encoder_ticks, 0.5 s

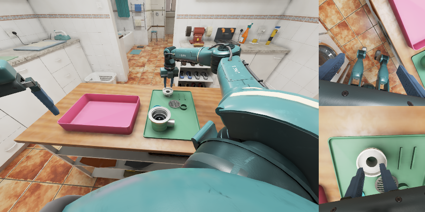R joints 99 59 -113 58 -78 80 -149, 519 -523 94, 0 0 -100, -57 -82 0, 33. L joints 115 27 -89 98 -66 99 -107, 410 76 298, 0 0 -100, 0 -100 0, 110. Torso joints 404. Base. Head -42 43. Camera 91 -55 487, 54 -49 -68, -67 -74 0
3178,2719,761,2703,1164,2957,354,33,3356,2358,1041,3167,1298,3176,836,110,404,0,0,2048,1571,2537

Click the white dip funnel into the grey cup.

3127,2712,763,2692,1169,2910,350,32,3356,2358,1041,3168,1298,3176,836,110,404,0,0,2048,1571,2537
